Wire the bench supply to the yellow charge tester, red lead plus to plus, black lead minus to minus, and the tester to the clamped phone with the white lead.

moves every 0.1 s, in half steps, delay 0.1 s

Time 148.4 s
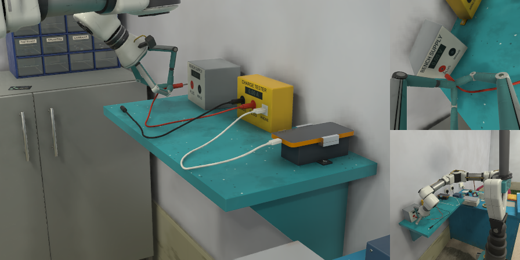C518 R490584593564572527434569472000t500495663i507502668m493502668e481511495

R509496503
R509496503
R507498504
R510498504
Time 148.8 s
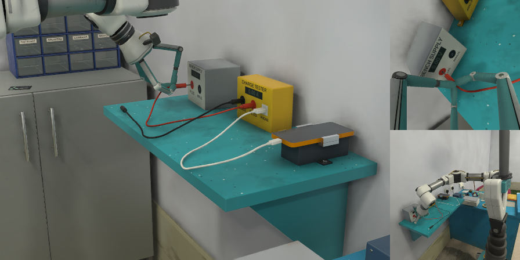C518 R492584593562575523430566473000t500495663i507502668m493502668e480511495

R507498504
hold
hold
R500498500
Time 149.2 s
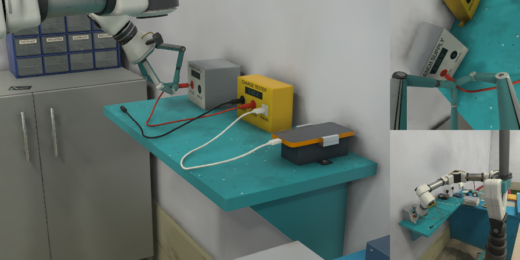C518 R493584594562575523429566474000t500496663i507502668m493502668e480512495

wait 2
R509498503
R517498505
R524498509
R526498510
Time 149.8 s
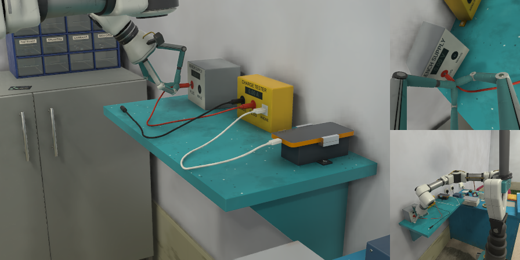C518 R494584594562575523430566473000t500496663i507502668m493502668e480512495

R523498508
hold
R511498502500502500500t500502500
Rm511494494
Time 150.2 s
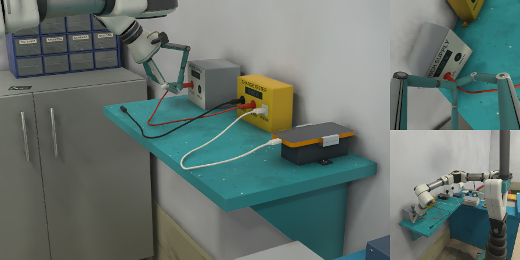C518 R496584595562575523430566473000t500497663i507504667m493504667e480512495

hold
Ri488493494
R507500501
R501500499
R497500497
R494498495
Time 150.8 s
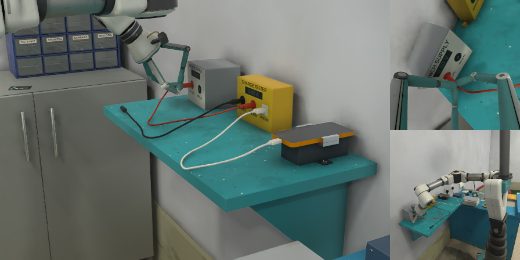C518 R496584595562575523429566474000t500497663i507503668m493503668e480512496

R493498496
hold
hold
Rt500503499m512495493
Rt500500501i493498494m508498494
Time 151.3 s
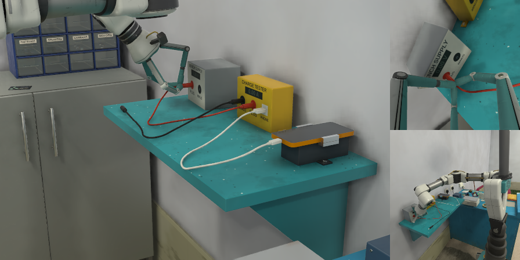C518 R495584595562575522429566474000t500496664i507502669m493502669e480512496

Rt500494502i501502497m500502497
Rt500490503i506506499m495505499
Rt500490503i507506500m494506500
Rt500493503
Rt500498501i502501500
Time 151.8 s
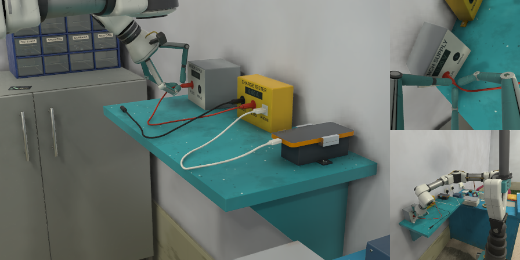C518 R495584595562575523429566474017t500485667i513507667m488507667e480512496

R499498499
R497496497
R494488497
R488476495500498500500
R480464489500492500500
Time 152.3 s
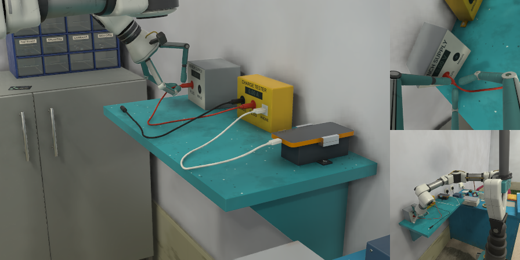C518 R495584594562575523429566474019t500484668i514508667m487508668e480512495

R471460484499484501500
R467464480499472501500
R465470479499462504500
R465478476499456504500e540480439
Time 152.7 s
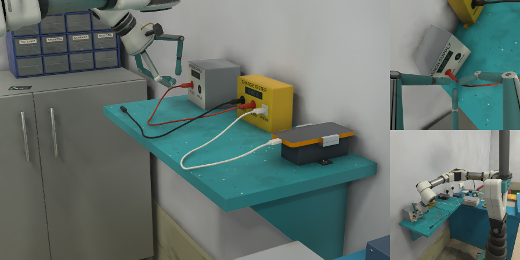C518 R491578593559576527431565468019t500484668i514508667m487508668e483508492

R465484473499454504500
R465490473497454503500
R466494474496454504500
R468496476496454504500
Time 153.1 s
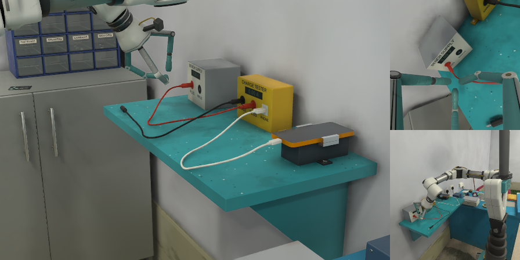C518 R484575589547577542442563449019t500484668i514508667m486508668e491505479

R468498476496454504500
R469498477496454504500
R468500479496452502500
R468502479496452502500
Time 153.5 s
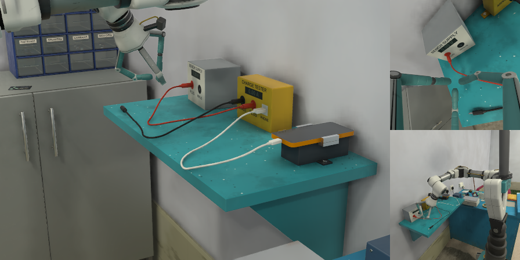C518 R479575586535579550455561435019t500484668i514508667m486508668e494506472

R467504477496452502500
R469504477494454503500
R469506477494454503500
R469506477496454502500
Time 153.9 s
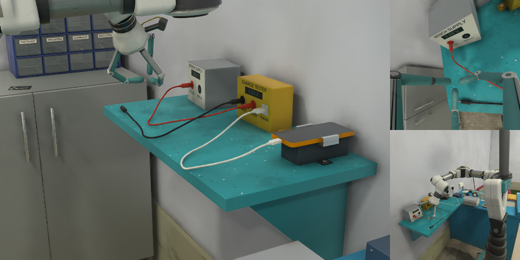C518 R473576582520581555474559423019t500484668i514508667m486508668e498508463

R468508479496452502500
R469510477496452502500
R469510477496452502500
R471512478494454500500e507526471
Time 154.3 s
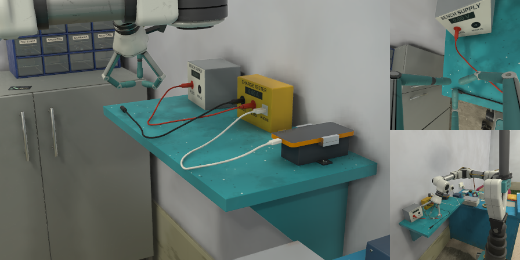C518 R467578578504583556495556418019t500484668i514508667m486508668e500512457

R470514480496454499500e504526481
R472516483496458499500e502526486
R477518484497464500500
R481522488497476500500
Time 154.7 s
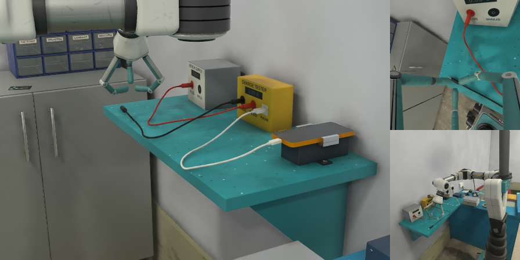C518 R461580574489584553517554418019t500484668i514508667m486508668e501516453

R484524491499486499500
R488518495
hold
hold
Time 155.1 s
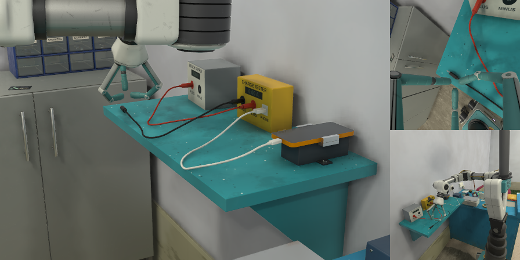C518 R458584572484585551526553419019t500484668i514508667m486508668e501519452

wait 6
R497500503
hold
hold
hold
R492514517500496500500
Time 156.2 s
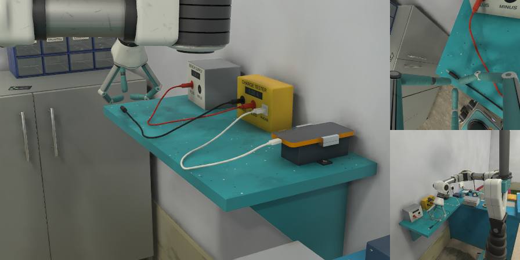C518 R458585572484585551526553420019t500484668i514508667m486508668e501520453

R487530532500492500500
R486544536499492501500
R488546527500494500500
R492538517
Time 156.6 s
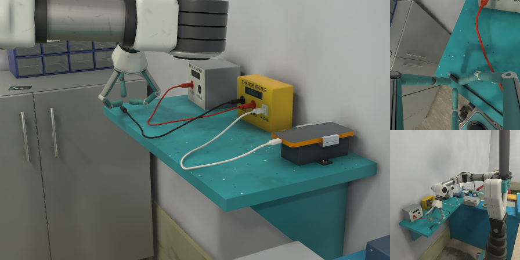C518 R456591577481585549529553420019t500484668i514508667m486508668e499524458

R495530509
R496524504
R499520501t500503500i498499500m502498500
R499514499t500505500i496498501m504498501
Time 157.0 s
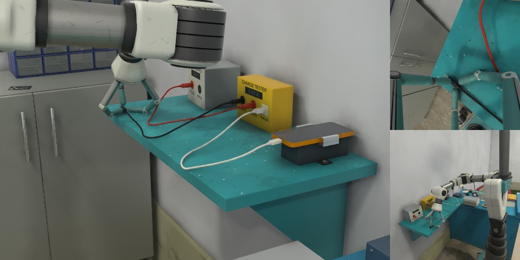C518 R456595578481585550530553421017t500485668i513507666m487506667e499527458

R500514497t500505500i496499501m504499501
Rt500500499i496499501m500502501
R500514497t500500499i495499500
R500514497i495499500
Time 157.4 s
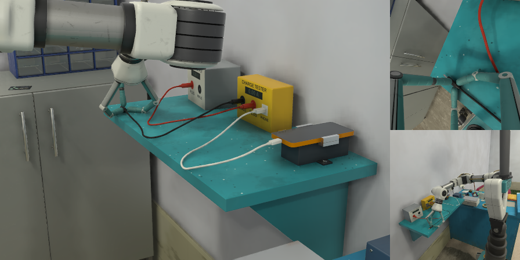C518 R457595578482584550530553421012t500486667i510503667m488504667e499527458

Ri495499500m500503501
Rt500502499i498501499m503501500
Rt500504498i495500497m506500498
hold
hold
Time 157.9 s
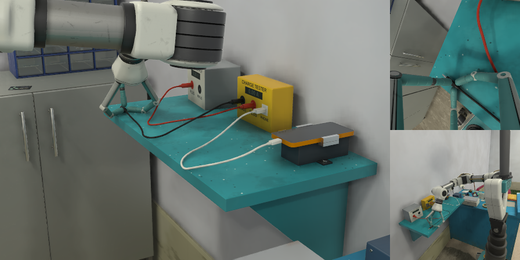C518 R457595578482585550530553421010t500487666i509502667m488504666e499527458

hold
R497508500499500501500
R497506500
R497500500
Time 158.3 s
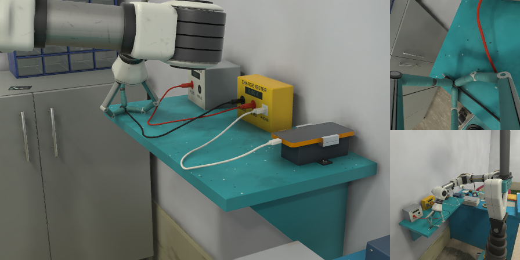C518 R457595577482585550530553421007t500488665i508502665m491504665e499527458

R496492499t500501501m502499499
R496480499
R497466500m503498499
R497458500t500503499i495498498m505498498
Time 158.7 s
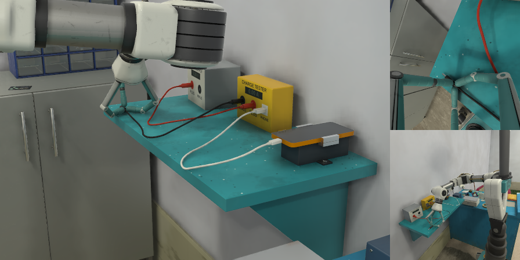C518 R457595577481585550530553421007t500489666i507503666m490504666e499526458

R499468501t500504498i494497498m506498498
Rt500504498i493497497m507498497
R497494500t500504499i492497496m508497497
Rt500504499i491496495m509497496
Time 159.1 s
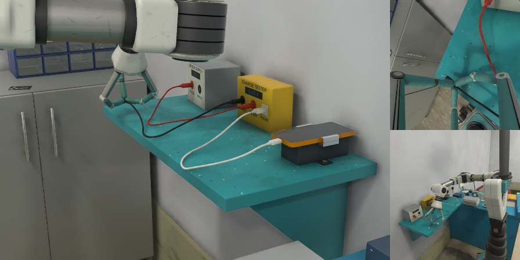C518 R457589577481585550530553421003t500492664i506502667m491503666e499524458

Rt500504498m510496495
Rt500504498i490496494
Rt500503499
R499492501500502500500
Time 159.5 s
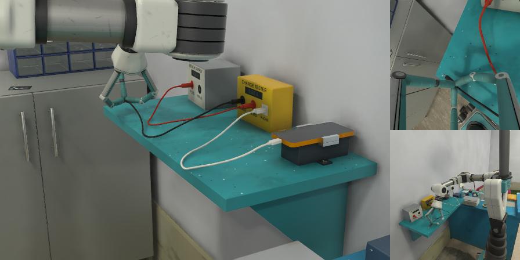C518 R456589577481585550530553421001t500494663i506502667m492503666e499524458

R501480501500504500500
R504468501500514503500t500503499i489496494m510496495
R509466503503526506500
R511468502505536507500
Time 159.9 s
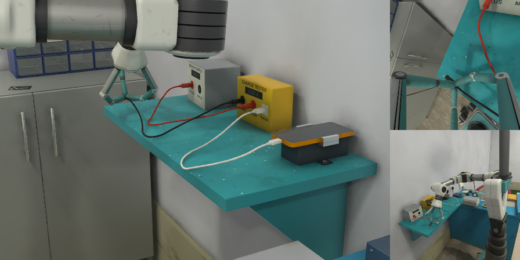C518 R457586577483584551526553420001t500495664i506502667m492502667e500521457

R513474501506542508500e505472486
R516480501506544508500
R516484501506544508500
R517488502505544507500t500503499
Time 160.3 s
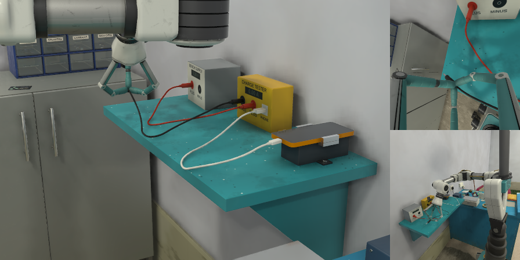C518 R460582578490582556507557418001t500495664i506502667m492502667e500517455

R517490502505544507500
R517492502506544505500
R517492502509544505500
R520494502509544505500
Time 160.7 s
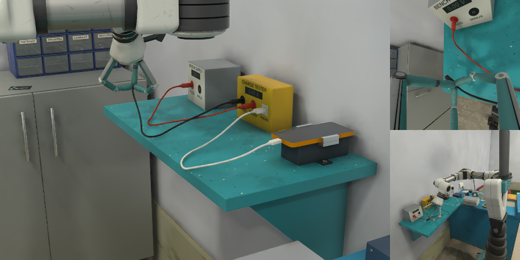C518 R465580578503580560481559422001t500495664i506502667m492502667e500514455

R520494502509544505500
R520496502507544504500
R519496504509544503500e496498516
R520498502509546503500e495500520
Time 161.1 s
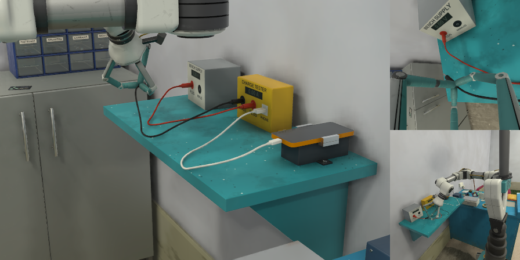C518 R469579578516577561460562432001t500495664i506502667m492502667e500514457

R520498502510546501500e494504524
R521500503510546501500e493508529
R521500503510544501500
R523502505510544501500
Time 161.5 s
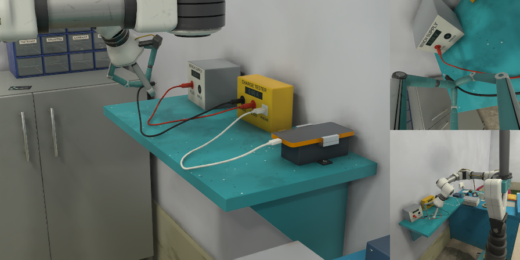C518 R474579578529574560445565447001t500495664i506502668m492502667e499515460

R524502503510544498500
R524502503510546498500
R526502505510546498500
R527504506508544497500
